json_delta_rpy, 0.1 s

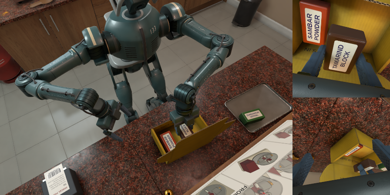R 445 -230 161, 30 40 -87, -79 62 1, 110. L 551 7 114, 27 -1 -96, 0 100 -1, 55. Base. Camera 778 -242 849, -52 19 -84, 41 91 -5

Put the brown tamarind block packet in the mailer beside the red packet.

{"left": {"position": {"x": 0.4, "y": -0.8, "z": -14.9}, "grip": 0.45}}
